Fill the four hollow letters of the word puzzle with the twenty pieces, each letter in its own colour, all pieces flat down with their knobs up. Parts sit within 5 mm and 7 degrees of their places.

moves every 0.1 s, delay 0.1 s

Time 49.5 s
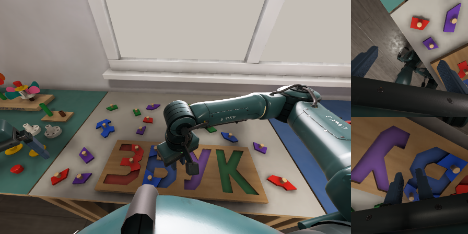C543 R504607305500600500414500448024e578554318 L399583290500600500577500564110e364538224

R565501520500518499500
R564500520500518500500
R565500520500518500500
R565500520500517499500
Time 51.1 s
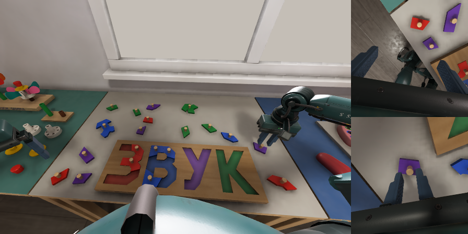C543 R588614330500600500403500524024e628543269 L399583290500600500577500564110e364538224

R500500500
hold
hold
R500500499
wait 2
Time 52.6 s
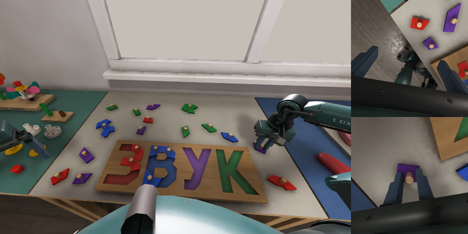C543 R587620330500600500403500525024e627544270 L399583290500600500577500564110e364538224

hold
hold
R500500500500499500476
hold
hold
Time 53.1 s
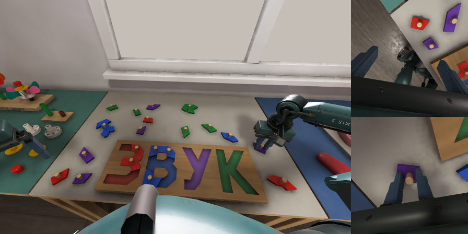C543 R587621330500600500403500524019e627544270 L399583290500600500577500564110e364538224

hold
R500493500500501500500
R499481500
R493474499500505500500
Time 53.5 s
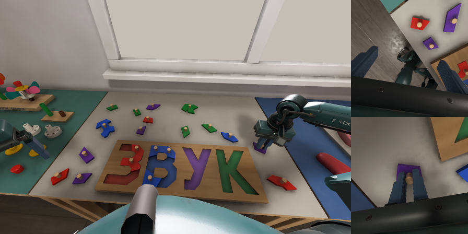C543 R587620330500600500403500525013e627544270 L399583290500600500577500564110e364538224

R483476497500512500500
R470484496500520500500
R457491494500529500500
R448495493501536500500e488505529
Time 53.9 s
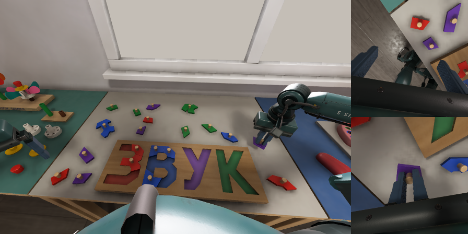C543 R580610329500600500409500541013e627543271 L399583290500600500577500564110e364538224

R444499492501539501500
R445500493500539501500
R445501492500539501500
R444500492500539501500
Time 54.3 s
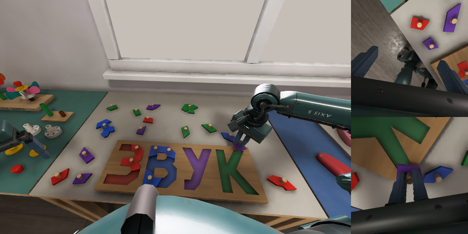C543 R557609326500600500443500582013e620547285 L399583290500600500577500564110e364538224

R446501492500538501500
R452503493500534501500e467508533
R463505495500527501500e473507524
R478507497500517500500
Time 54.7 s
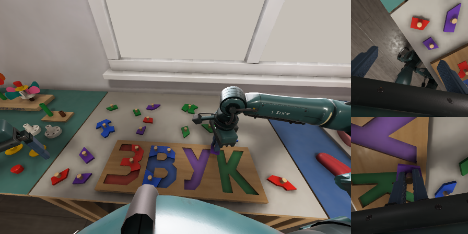C543 R534610322500600500494500600013e606552301 L399583290500600500577500564110e364538224

R490509499500508500500
R497508500
R500506500
R501504500
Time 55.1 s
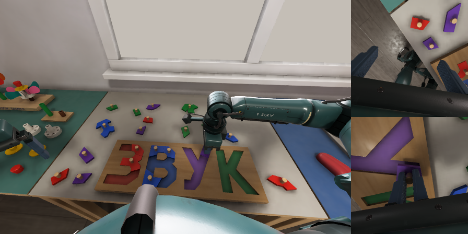C543 R528613321500600500510500600013e601555305 L399583290500600500577500564110e364538224

hold
hold
hold
R500501500
R500503500
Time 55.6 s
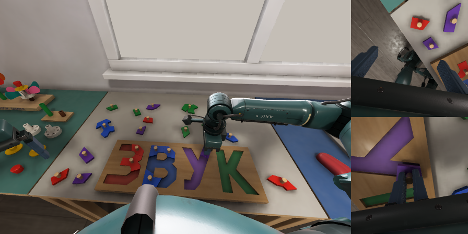C543 R528614321500600500510500600013e601555305 L399583290500600500577500564110e364538224

R500505500
R500505500
R500507500
R500507500
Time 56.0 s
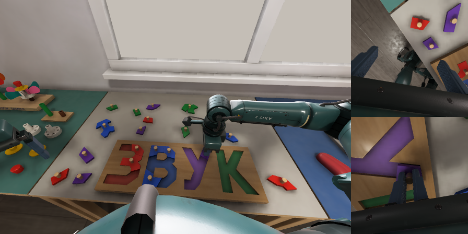C543 R528616321500600500510500600013e601556305 L399583290500600500577500564110e364538224

R500505500
hold
hold
R500500500500500500511
hold
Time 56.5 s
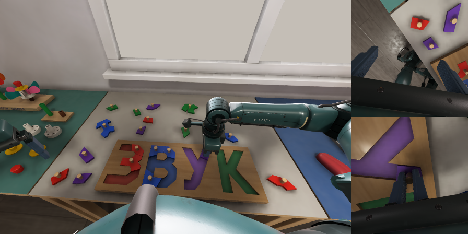C543 R528618321500600500510500600013e601557305 L399583290500600500577500564110e364538224

hold
hold
R500495500
R500485501
